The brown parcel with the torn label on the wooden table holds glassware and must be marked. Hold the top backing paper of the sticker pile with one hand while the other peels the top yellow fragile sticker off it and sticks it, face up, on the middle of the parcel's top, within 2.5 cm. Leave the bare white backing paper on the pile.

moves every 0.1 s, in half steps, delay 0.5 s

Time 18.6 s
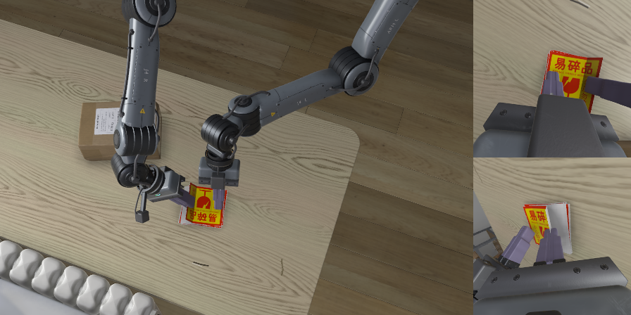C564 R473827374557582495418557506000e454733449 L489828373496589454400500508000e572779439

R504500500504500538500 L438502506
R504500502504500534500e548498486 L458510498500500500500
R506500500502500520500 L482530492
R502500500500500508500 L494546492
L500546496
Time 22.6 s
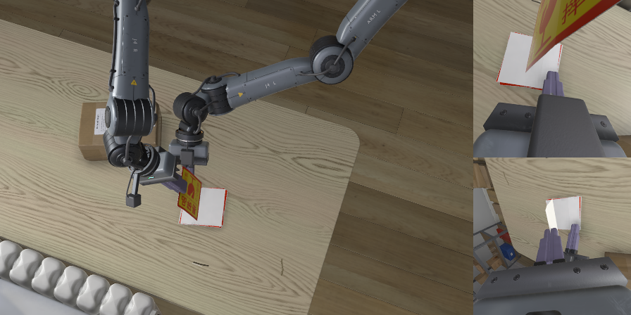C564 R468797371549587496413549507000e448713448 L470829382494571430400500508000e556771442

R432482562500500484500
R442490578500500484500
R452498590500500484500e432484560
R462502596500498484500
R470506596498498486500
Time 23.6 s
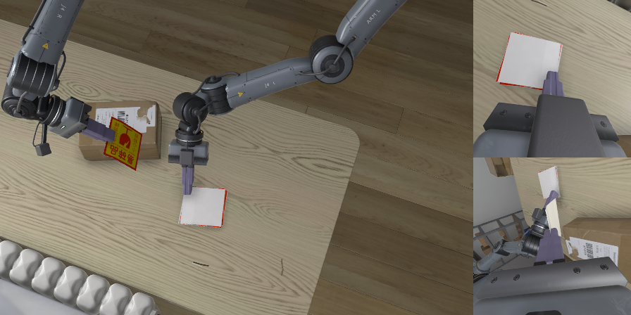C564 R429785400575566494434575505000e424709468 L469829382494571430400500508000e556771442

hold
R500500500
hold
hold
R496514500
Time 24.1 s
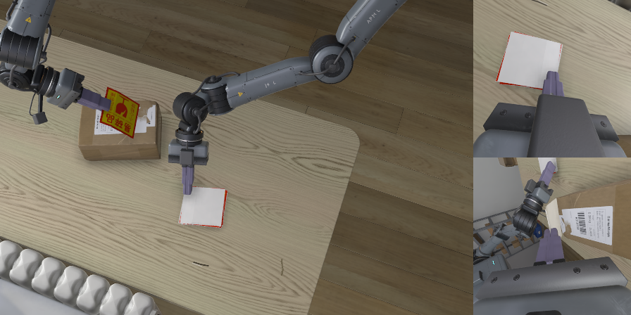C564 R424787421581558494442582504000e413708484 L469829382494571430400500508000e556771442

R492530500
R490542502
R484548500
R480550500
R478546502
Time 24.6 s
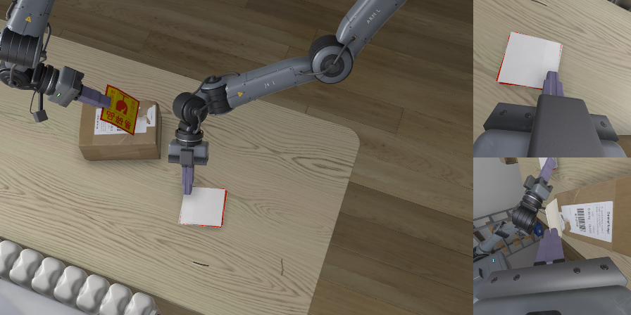C564 R424788422582557494443582504000e412708485 L469829382494571430400500508000e556771442

R480542502
R484536502
R490526500
R494516500
R498508500
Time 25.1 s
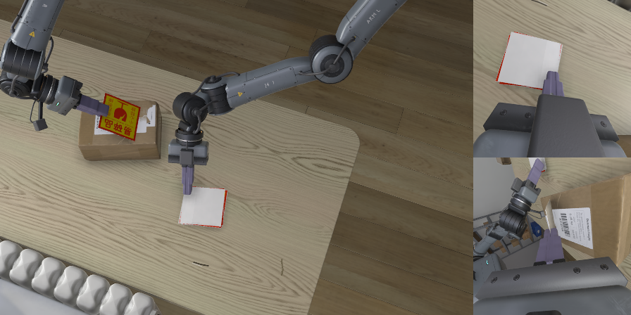C564 R420799422582557494443582504000e415716480 L469829382494571429400500508000e556771442

hold
hold
hold
R502494500500502500512
R504490500
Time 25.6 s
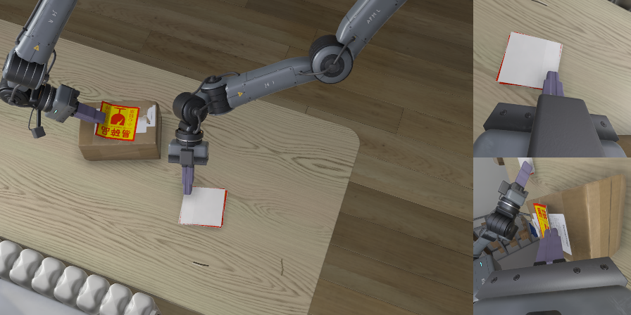C564 R417807422582557494443582504000e418724477 L469829382494571430400500508000e556771442

R502492500
hold
R492500500500498504500
R482500500500498510500
R476498500500500516500e498484498
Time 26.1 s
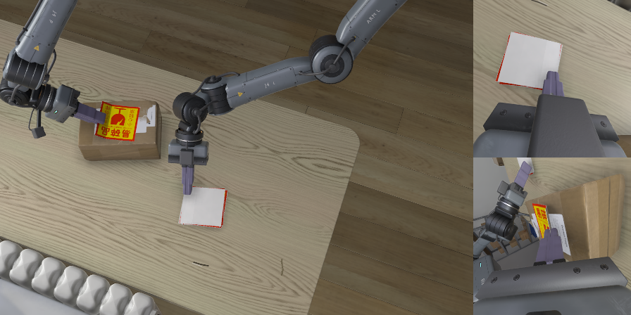C564 R417807422582557494443582505000e418723477 L469829382494571430400500508000e556771442

R476496502502502520500
R488492502502500528500
R504490502502500534500
R514494502504500538500
R520500502504500540500e476472546
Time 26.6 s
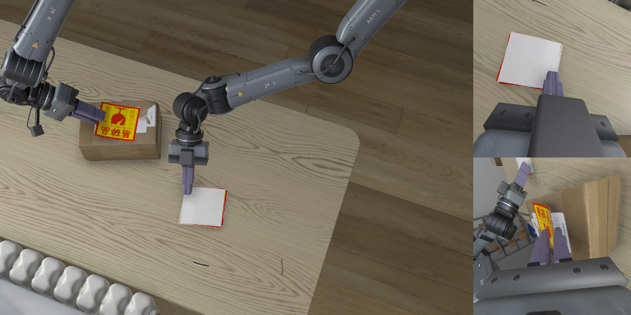C564 R415806422580560494440580504012e417721477 L470829382494571430400500508000e556771442

R524504500502498540500e482484540
R524506498502498542500e488484528
R524506496502500542500e492478516
R524506498502502540500
R522506498502500540500
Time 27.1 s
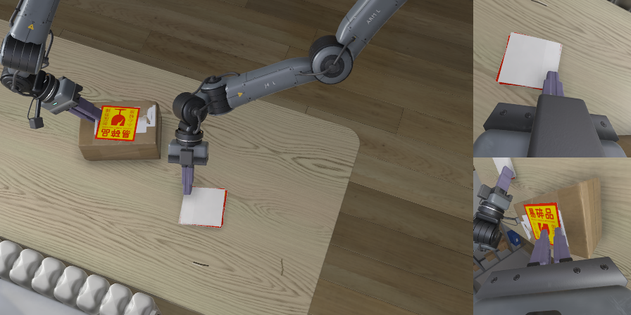C564 R414804423560580495421560507012e412711485 L469829382494571430400500508000e556771442

R522506498504500538500
R520504498502500532500
R514504498502500524500
R508502500502500512500
R502500500500500504500
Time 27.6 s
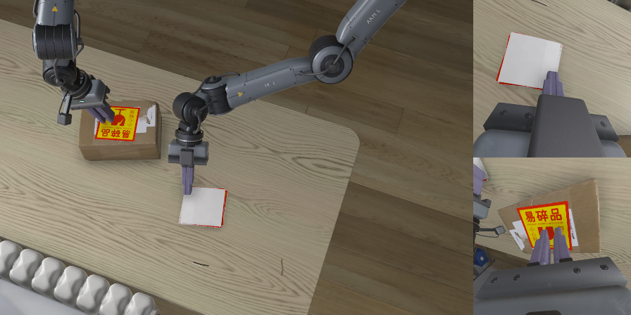C564 R420806422529596497405529507012e409705491 L469829382494571430400500508000e556771442

hold
hold
hold
R500506500
R500514500
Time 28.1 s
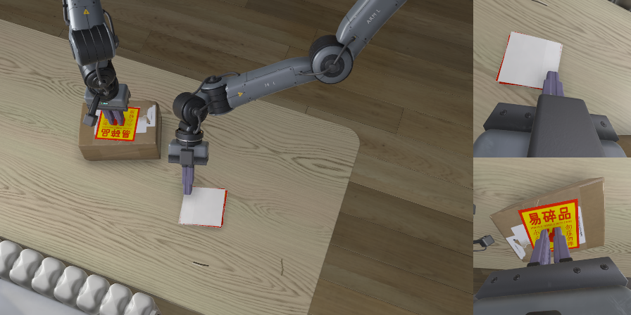C564 R425807422500600500400500508012e412703486 L470829382494571430400500508000e556771442

R500518502
R500518502
R500514500
R500510498
R500510498
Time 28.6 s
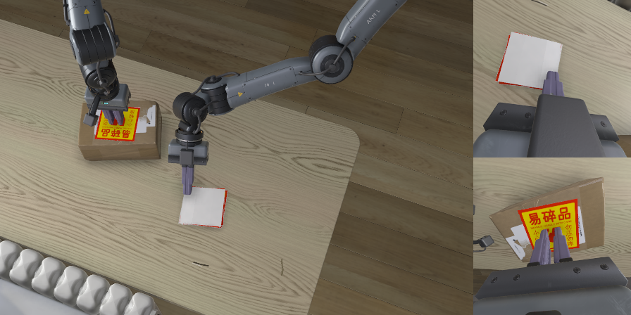C564 R425807422500600500400500508012e412703486 L469829382494571430400500508000e556771442

R500508498500500500540
R500498498500500500540
R500488498500500500540
R500488500500500500540
R500494500500500500537
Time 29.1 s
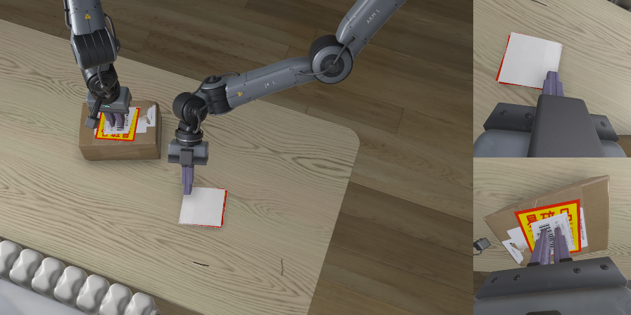C564 R425810422500600500400500508012e412705485 L469829382494571430400500508000e556771442

R500506500
R500512500
R500514500
R500512500
hold
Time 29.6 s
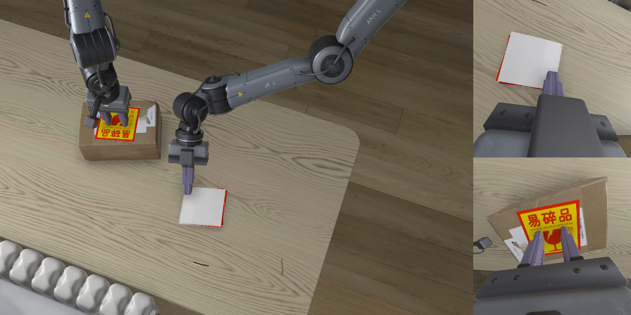C564 R425809422500600500400500508039e412704486 L469829382494571430400500508000e556771442

hold
R500500500 L504490502
R500486502 L510478504502500500540
R502462502 L526460508508500500540
R502440504e496466516 L542444516512500498540
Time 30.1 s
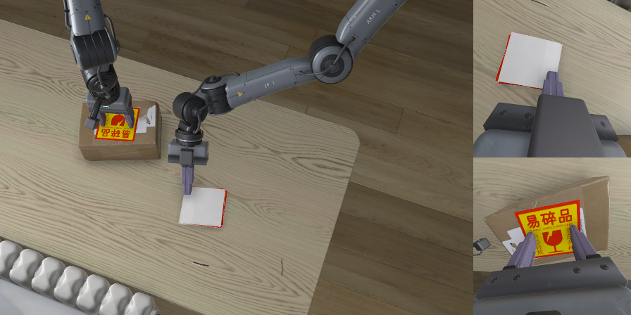C564 R425810422500600500400500508062e412705485 L469829382494571430400500508000e556771442

R504424506e496458520 L558434522516500498540
R502418508e494460526 L566434524518500498540
R502428508e498468518 L558444522516498498531
R502446506 L542458516512498498500
R500470504 L522476508
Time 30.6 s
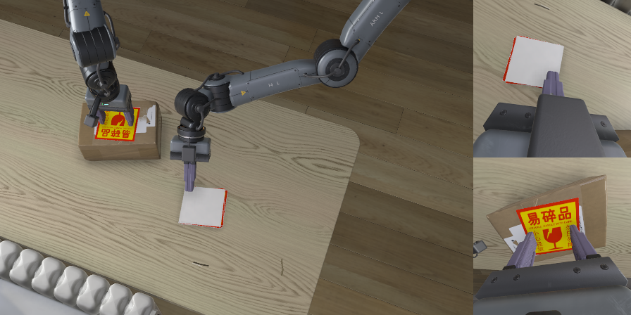C564 R425808422500600500400500508062e412703486 L471826383494572431400500508000e560772439

hold
hold
L500500500
hold
hold
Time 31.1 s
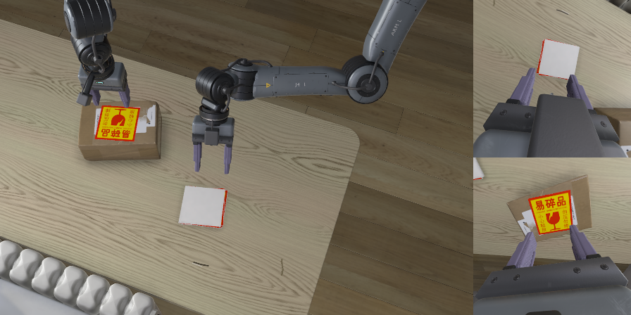C564 R426787424500600500400500508062e411694492 L487809389495581442400500508060e575774430

hold
hold
hold
hold
hold
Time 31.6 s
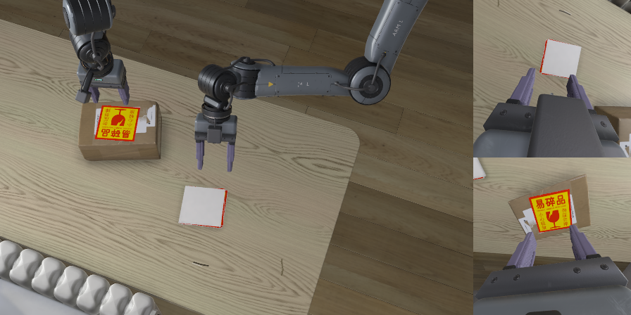C564 R426786424500600500400500508062e411694492 L488808389496582443400500508060e576774430

hold
hold
hold
hold
hold
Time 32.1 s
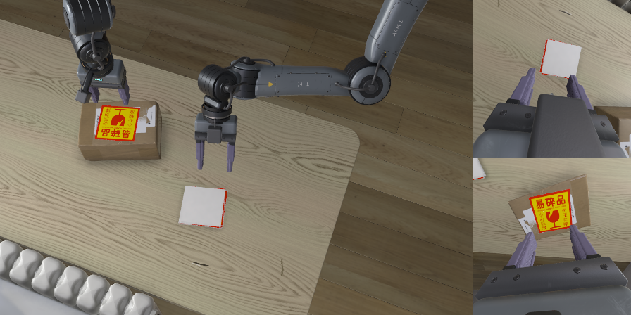C564 R426786424500600500400500508062e411694492 L488808389496582443400500508060e576774430

done
